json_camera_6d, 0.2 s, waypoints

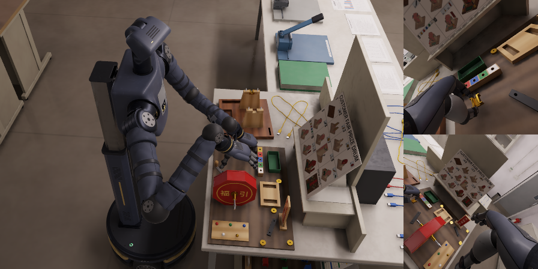R 133 109 1454, -2 69 73, 98 -13 14, 96, tips 15 -12 123, 21 106 124, 4 106 125, -13 107 122, -28 104 102. L 232 99 1961, -2 69 73, -100 0 -2, 9, tips 15 -30 124, 15 -64 126, 7 -44 64, -10 -41 57, -22 -41 52. Base. Camera 1535, 2 -69 -73
{"right": {"position": [0.133, 0.109, 1.454], "rotation": [-0.191, -0.715, 0.673, 0.981, -0.127, 0.144], "gripper": 0.096, "thumb": [0.015, -0.012, 0.123], "index": [0.021, 0.106, 0.124], "middle": [0.004, 0.106, 0.125], "ring": [-0.013, 0.107, 0.122], "little": [-0.028, 0.104, 0.102]}, "left": {"position": [0.232, 0.099, 1.961], "rotation": [0.017, 0.727, -0.686, -1.000, 0.001, -0.024], "gripper": 0.009, "thumb": [0.015, -0.030, 0.124], "index": [0.015, -0.064, 0.126], "middle": [0.007, -0.044, 0.064], "ring": [-0.010, -0.041, 0.057], "little": [-0.022, -0.041, 0.052]}, "base": [0.000, 0.000, 0.000]}

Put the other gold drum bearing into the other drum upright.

{"right": {"position": [0.133, 0.109, 1.454], "rotation": [-0.191, -0.715, 0.673, 0.981, -0.127, 0.145], "gripper": 0.096, "thumb": [0.015, -0.012, 0.123], "index": [0.021, 0.106, 0.124], "middle": [0.004, 0.106, 0.125], "ring": [-0.013, 0.107, 0.122], "little": [-0.028, 0.104, 0.102]}, "left": {"position": [0.235, 0.066, 1.946], "rotation": [-0.043, 0.727, -0.686, -0.999, -0.037, 0.024], "gripper": 0.000, "thumb": [0.016, -0.044, 0.121], "index": [0.017, -0.050, 0.122], "middle": [0.007, -0.045, 0.063], "ring": [-0.010, -0.041, 0.057], "little": [-0.022, -0.042, 0.051]}, "base": [0.000, 0.000, 0.000]}
